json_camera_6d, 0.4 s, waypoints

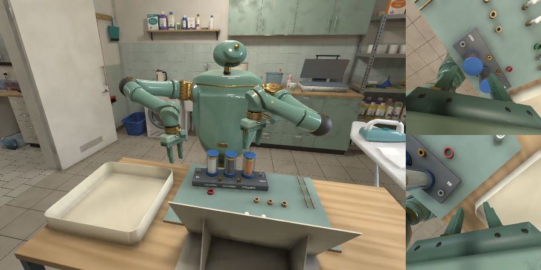R -120 104 939, 8 94 32, -65 29 -71, 44. L 216 40 932, 0 92 38, -82 22 -53, 70. Base. Camera 1479, 0 -92 -40
{"right": {"position": [-0.120, 0.104, 0.939], "rotation": [0.760, 0.151, -0.633, -0.645, 0.291, -0.706], "gripper": 0.044}, "left": {"position": [0.216, 0.040, 0.932], "rotation": [0.574, 0.316, -0.756, -0.819, 0.219, -0.530], "gripper": 0.070}, "base": [0.000, 0.000, 0.000]}

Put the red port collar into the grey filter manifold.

{"right": {"position": [-0.046, 0.157, 0.925], "rotation": [0.975, -0.223, -0.002, 0.086, 0.385, -0.919], "gripper": 0.044}, "left": {"position": [0.232, 0.030, 0.914], "rotation": [0.988, 0.062, -0.141, -0.154, 0.383, -0.911], "gripper": 0.070}, "base": [0.000, 0.000, -0.001]}
